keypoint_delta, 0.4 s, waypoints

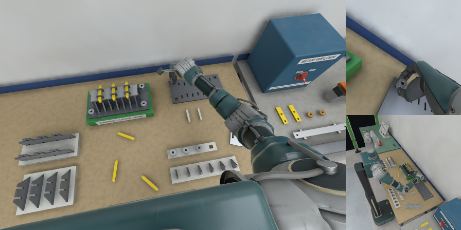R 0 700 554, -9 100 -2, -18 1 98, 19, tips 14 28 124, 24 61 126, 7 63 125, -10 43 56, -22 41 51. Base. Head -10 64. Camera 742, 0 90 44, 100 0 0

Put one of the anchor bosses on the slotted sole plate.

R501508499495501514500500487t503520494i498490496m500491496r500500500l500500500 B499499500 E500499
